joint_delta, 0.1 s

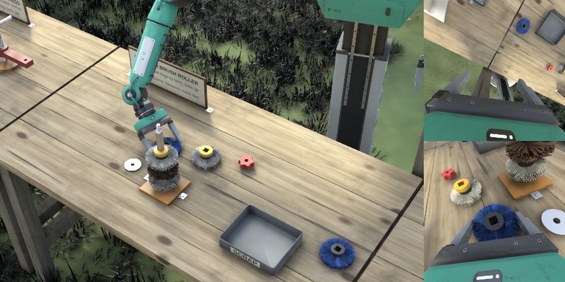R joints 13 65 -61 58 -14 52 -131, 426 -551 20, 43 67 -61, 84 -54 0, 96. L joints 96 57 -84 122 99 -98 66, 475 249 486, 0 0 -100, 0 -100 0, 110. Torso joints 854. Camera 1862 149 1518, -69 -26 -68, -32 95 -3

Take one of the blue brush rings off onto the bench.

R501500500499500501501514
